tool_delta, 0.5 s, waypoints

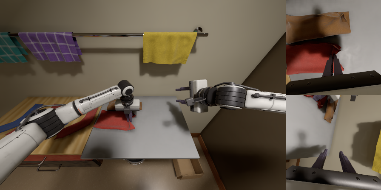R 200 355 393, -20 64 74, -6 -76 64, 50. L -86 529 350, -2 100 0, 100 2 1, 5. Base. Head 0 42. Camera 1303, 0 67 74, 100 0 0

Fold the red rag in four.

R500500501 L499494475501500500495 B500500500
